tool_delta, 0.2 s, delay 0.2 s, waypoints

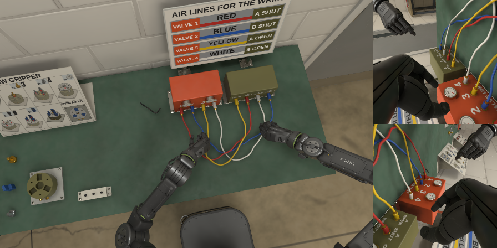R 310 1060 253, -14 62 77, -98 -1 -17, 17, tips 13 19 104, 13 60 105, 5 37 62, -8 34 55, -18 33 50. L 44 1058 206, -15 62 77, -98 -1 -18, 17, tips 13 -19 104, 13 -60 105, 5 -37 62, -9 -34 55, -18 -33 50. Base. Camera 1263, 0 97 23, 100 0 0

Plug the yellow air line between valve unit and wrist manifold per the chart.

done
